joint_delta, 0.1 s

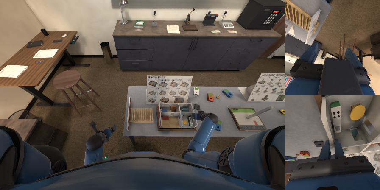R joints 42 2 86 21 -67 -46, 463 -461 99, 49 0 -87, 1 100 0, 18. L joints 6 -41 139 0 -68 -160, 299 241 219, 50 6 -87, -40 90 -17, 94. Torso joints 797. Base. Head 0 56. Camera 101 0 951, 56 0 -83, 0 -100 0

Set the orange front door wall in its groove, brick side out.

R495491563491451525500 L501500500501500499500 B500500500
